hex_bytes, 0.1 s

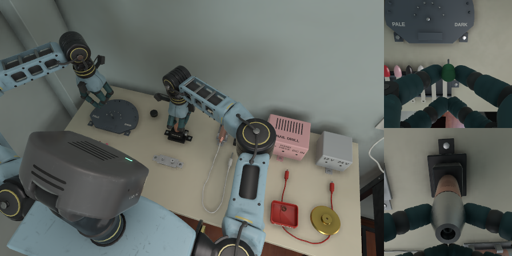R -55 800 563, 0 100 0, 34 0 94, 18, tips 19 -17 107, 19 17 108, -19 5 102, -19 -5 102. L -324 686 577, 0 100 0, 95 0 -31, 8, tips 18 12 130, 19 -12 131, -19 -6 130, -19 6 130. Base. Camera 901, -2 83 56, 100 2 0

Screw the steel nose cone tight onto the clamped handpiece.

8017F380C7FF8008C7F938007F480180080E80E800800800800800800800800800800800800FFF800800800800800800800800800800800800800800800
